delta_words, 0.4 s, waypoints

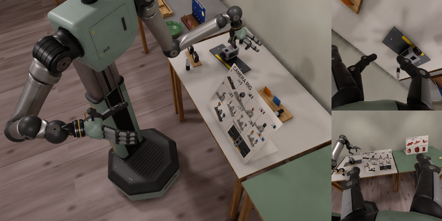R -217 773 559, 94 23 27, 28 0 -96, 126, tips 0 -75 145, 23 74 147, 0 74 147, -23 74 147. L 306 1086 1250, 23 97 4, -86 19 48, 46, tips 0 33 145, 23 -103 129, 0 -31 147, -23 -102 129. Base. Camera 2082, -9 79 61, 99 11 0

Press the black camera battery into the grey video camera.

R right 0 L right 10 down 3 near 30 tipnear 7 ccw 25 tipright 4 open 1t500500500i500500500m500500500r500500501 B500500500
